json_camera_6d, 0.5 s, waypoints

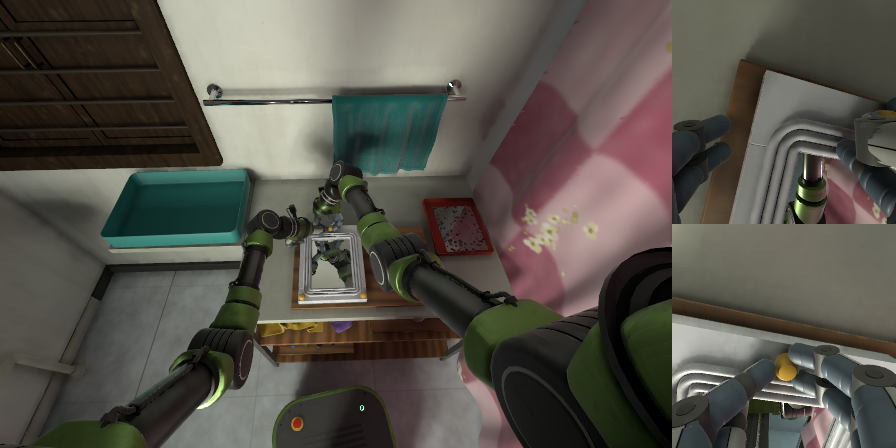R -22 10 1006, 7 56 82, 94 -32 14, 10, tips 0 -14 145, 12 12 146, -12 13 147. L -99 48 990, 13 27 95, 96 -26 -6, 80, tips 0 49 145, 12 -48 146, -12 -48 147. Base. Head -11 54. Camera 1662, 0 -58 -81
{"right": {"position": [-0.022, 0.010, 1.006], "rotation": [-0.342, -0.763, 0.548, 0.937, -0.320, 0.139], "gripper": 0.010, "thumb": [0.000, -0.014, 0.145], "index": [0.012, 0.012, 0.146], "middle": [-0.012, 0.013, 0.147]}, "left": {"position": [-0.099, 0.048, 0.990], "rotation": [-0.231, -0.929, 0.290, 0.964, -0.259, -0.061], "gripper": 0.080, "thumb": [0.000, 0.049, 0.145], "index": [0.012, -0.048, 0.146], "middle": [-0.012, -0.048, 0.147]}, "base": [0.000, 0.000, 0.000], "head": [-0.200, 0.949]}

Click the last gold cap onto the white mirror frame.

{"right": {"position": [-0.023, 0.005, 1.001], "rotation": [-0.342, -0.763, 0.549, 0.937, -0.320, 0.139], "gripper": 0.020, "thumb": [0.000, -0.019, 0.145], "index": [0.012, 0.018, 0.146], "middle": [-0.012, 0.018, 0.147]}, "left": {"position": [-0.099, 0.054, 0.996], "rotation": [-0.225, -0.928, 0.297, 0.969, -0.246, -0.034], "gripper": 0.065, "thumb": [0.000, 0.043, 0.146], "index": [0.012, -0.048, 0.146], "middle": [-0.012, -0.048, 0.147]}, "base": [0.000, 0.000, 0.000], "head": [-0.200, 0.949]}
